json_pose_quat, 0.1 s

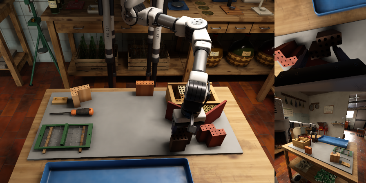R 833 184 77, -1 1 -100, 5 -100 -1, 76. Base. Camera 1328 -45 754, -74 5 -67, 5 100 2
{"arm": {"position": [0.833, 0.184, 0.077], "rotation": [0.003, -1.000, -0.025, 0.004], "gripper": 0.076}, "base": [0.000, 0.000, 0.000]}

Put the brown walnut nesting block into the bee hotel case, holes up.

{"arm": {"position": [0.833, 0.184, 0.078], "gripper": 0.036}}
